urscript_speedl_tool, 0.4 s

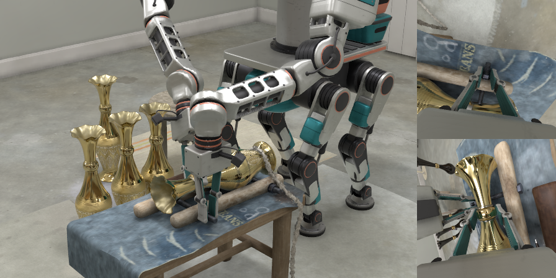R -35 782 1572, 11 76 -63, -51 59 62, 49. L -5 823 1483, -1 100 0, -74 0 -67, 21. Camera 1152, 0 39 92, 100 0 0

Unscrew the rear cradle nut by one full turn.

speedl(in_tool([0.000, 0.000, 0.000, 0.00, 0.00, 0.00]), a=5) # right
rq_move(192) # right
speedl(in_tool([0.002, 0.003, -0.002, 0.42, 0.00, 0.00]), a=5) # left
rq_move(200) # left
